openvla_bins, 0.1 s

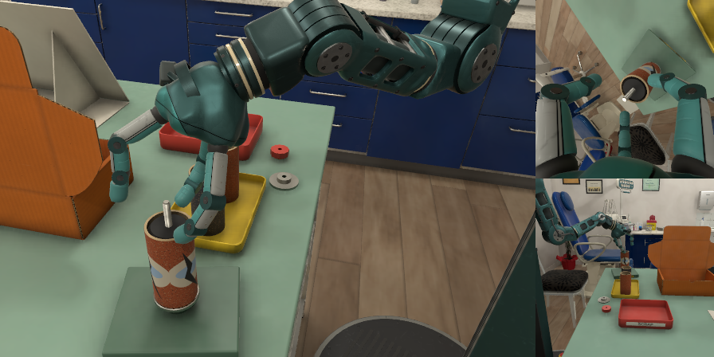R -113 29 471, -44 85 28, 88 35 33, 77, tips 0 -47 152, 40 23 152, -40 23 152. Base. Camera 1320, 4 -83 -56

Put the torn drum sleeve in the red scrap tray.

128 139 136 128 128 128 131 128 129 128 128 128 128 129 128 128 128 128 128
